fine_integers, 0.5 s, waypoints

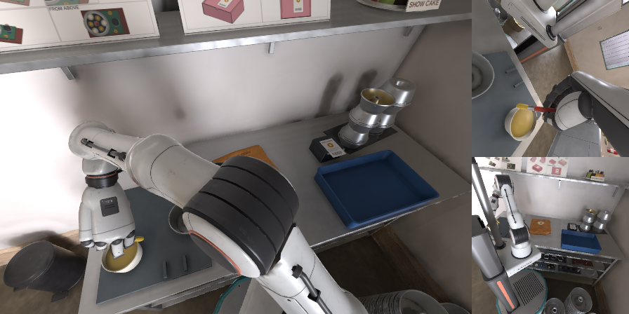R 17 576 1068, -29 31 -90, -54 -83 -11, 7, tips 21 53 176, 33 82 177, 9 81 178, -14 61 79, -31 60 72. Base. Head 26 50. Camera 9 193 1645, 58 28 -77, 44 -90 0
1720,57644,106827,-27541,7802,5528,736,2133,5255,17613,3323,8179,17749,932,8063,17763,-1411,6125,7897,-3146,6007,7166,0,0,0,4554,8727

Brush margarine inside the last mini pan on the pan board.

11507,51302,106827,-26659,8634,8673,0,2347,7734,16715,3083,6886,17261,842,6942,17244,-1473,6083,7927,-3092,6008,7148,35,-46,-1,4551,8726
